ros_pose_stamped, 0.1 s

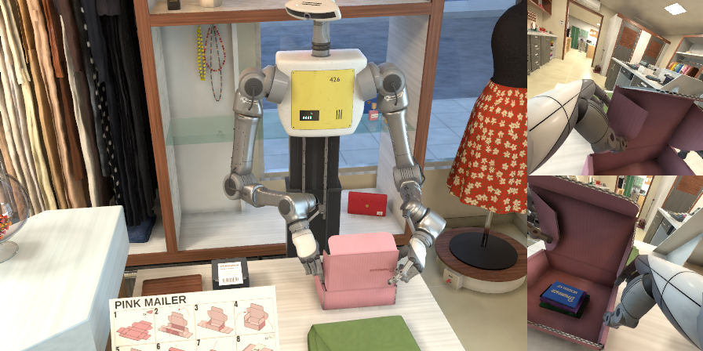R 511 -42 92, -1 34 -94, 100 -1 -1, 37, tips 13 15 134, 16 89 136, 6 47 80, -11 43 72. L 596 148 140, 17 -81 -56, -98 -11 -15, 38, tips 13 -14 134, 16 -88 135, 7 -47 81, -11 -44 71. Base. Camera 1850 -230 1118, -89 1 -45, 2 100 -3
right_pose: {position: {x: 0.5107, y: -0.0421, z: 0.0922}, orientation: {x: -0.701, y: -0.692, z: -0.119, w: 0.125}}
right_gripper: {position: 0.0374}
right_thumb: {thumb_x: 0.0127, thumb_y: 0.0146, thumb_z: 0.1336}
right_index: {index_x: 0.0160, index_y: 0.0893, index_z: 0.1357}
right_middle: {middle_x: 0.0065, middle_y: 0.0470, middle_z: 0.0799}
right_ring: {ring_x: -0.0106, ring_y: 0.0430, ring_z: 0.0715}
left_pose: {position: {x: 0.5961, y: 0.1477, z: 0.1405}, orientation: {x: 0.633, y: -0.615, z: 0.390, w: 0.263}}
left_gripper: {position: 0.0375}
left_thumb: {thumb_x: 0.0126, thumb_y: -0.0138, thumb_z: 0.1335}
left_index: {index_x: 0.0162, index_y: -0.0879, index_z: 0.1352}
left_middle: {middle_x: 0.0067, middle_y: -0.0470, middle_z: 0.0805}
left_ring: {ring_x: -0.0107, ring_y: -0.0435, ring_z: 0.0713}
base: {forward: 0.0000, left: 0.0000, turn_left: 0.000}

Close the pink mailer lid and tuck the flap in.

right_pose: {position: {x: 0.5094, y: -0.0424, z: 0.0787}, orientation: {x: -0.701, y: -0.692, z: -0.111, w: 0.130}}
right_gripper: {position: 0.0216}
right_thumb: {thumb_x: 0.0136, thumb_y: 0.0197, thumb_z: 0.1336}
right_index: {index_x: 0.0150, index_y: 0.0914, index_z: 0.1358}
right_middle: {middle_x: 0.0065, middle_y: 0.0471, middle_z: 0.0794}
right_ring: {ring_x: -0.0106, ring_y: 0.0430, ring_z: 0.0716}
left_pose: {position: {x: 0.5760, y: 0.1625, z: 0.1379}, orientation: {x: 0.619, y: -0.642, z: 0.369, w: 0.261}}
left_gripper: {position: 0.0347}
left_thumb: {thumb_x: 0.0130, thumb_y: -0.0171, thumb_z: 0.1334}
left_index: {index_x: 0.0161, index_y: -0.0876, index_z: 0.1352}
left_middle: {middle_x: 0.0067, middle_y: -0.0470, middle_z: 0.0809}
left_ring: {ring_x: -0.0107, ring_y: -0.0431, ring_z: 0.0714}
